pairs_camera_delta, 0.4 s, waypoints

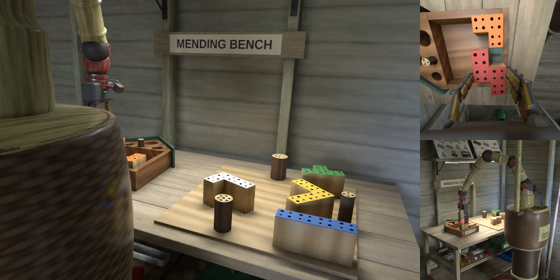R -358 -9 1003, -4 97 25, -34 22 -91, 78. Base. Camera 1240, 3 -97 -26

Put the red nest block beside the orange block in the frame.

position x=-1 y=+36 z=+10 rotation rx=+0.2 ry=-0.7 rz=-0.2 grip=-9 | base forward=+0 left=+0 turn_left=+0.0
